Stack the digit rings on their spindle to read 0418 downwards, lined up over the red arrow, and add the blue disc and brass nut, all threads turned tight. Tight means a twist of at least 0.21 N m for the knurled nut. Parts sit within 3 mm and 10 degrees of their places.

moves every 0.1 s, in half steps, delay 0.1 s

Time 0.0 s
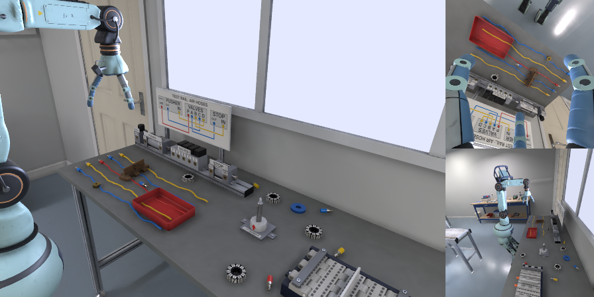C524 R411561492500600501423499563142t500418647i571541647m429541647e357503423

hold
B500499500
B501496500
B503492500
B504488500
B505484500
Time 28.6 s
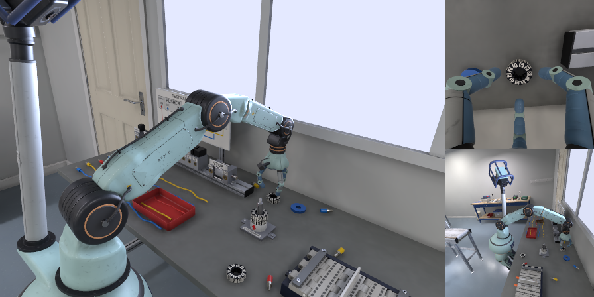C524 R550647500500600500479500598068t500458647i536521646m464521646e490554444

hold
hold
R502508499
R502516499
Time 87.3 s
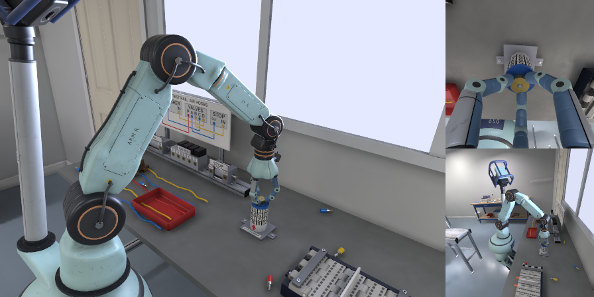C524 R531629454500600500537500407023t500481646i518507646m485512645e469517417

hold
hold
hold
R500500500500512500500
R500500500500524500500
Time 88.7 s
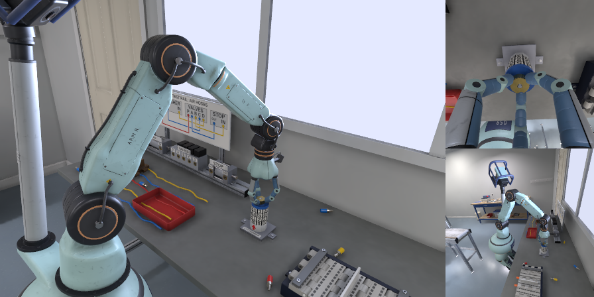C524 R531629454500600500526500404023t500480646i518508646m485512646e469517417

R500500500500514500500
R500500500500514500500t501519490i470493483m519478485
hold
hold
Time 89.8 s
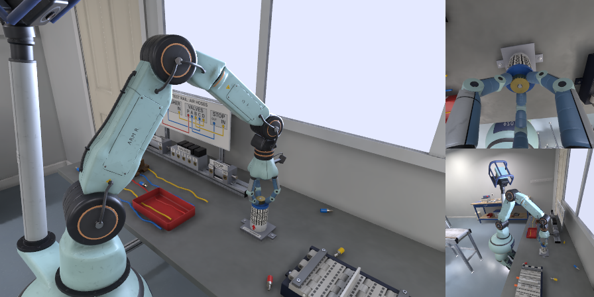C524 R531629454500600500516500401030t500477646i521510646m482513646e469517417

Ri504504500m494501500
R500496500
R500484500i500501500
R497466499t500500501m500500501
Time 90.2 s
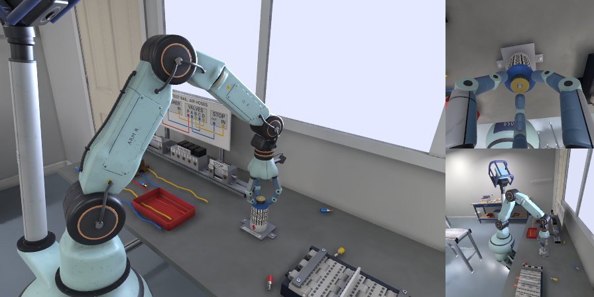C524 R531629454500600500516500401044t500470646i526515646m474515646e469517417

R494440496
R485420492
R466422481
R453432472498502501500
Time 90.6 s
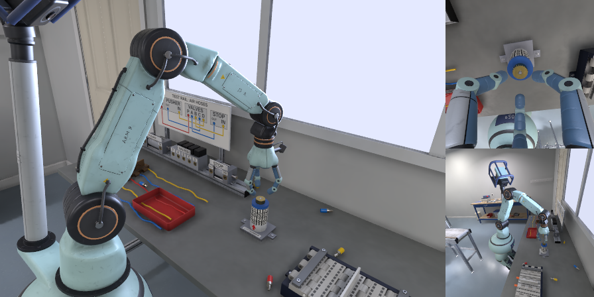C524 R530617453500600500516500401045t500470647i526515646m474515647e463513414

R456452474
R469470482
R485488492
hold
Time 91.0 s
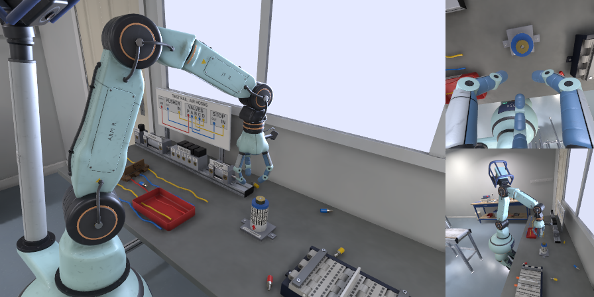C524 R521606448500600500515500401044t500470647i526515646m474515647e452508407

hold
R500500500
hold
hold
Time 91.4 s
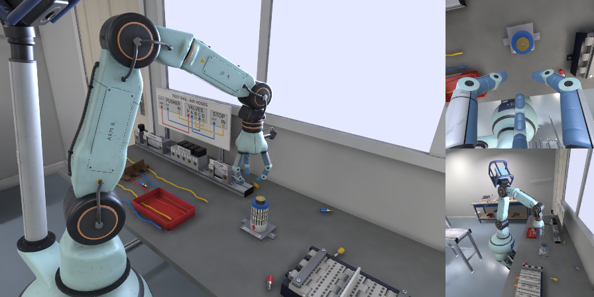C524 R521606447500600500515500401044t500470647i526515646m474515647e452508407

hold
hold
hold
hold
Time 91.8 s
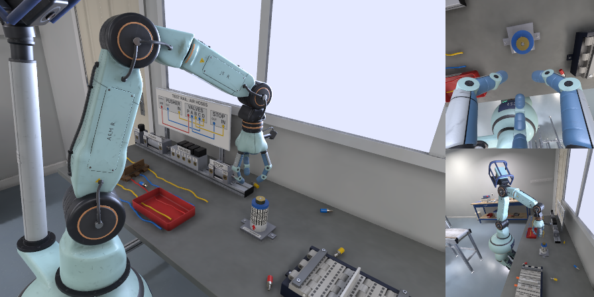C524 R521606447500600500515500401044t500470647i526515646m474515647e452508407

hold
hold
hold
hold
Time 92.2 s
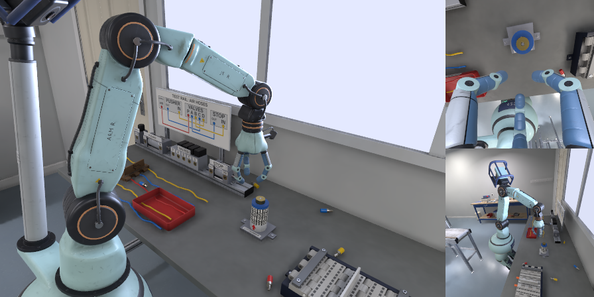C524 R521606447500600500515500401044t500470647i526515646m474515647e452508407

done
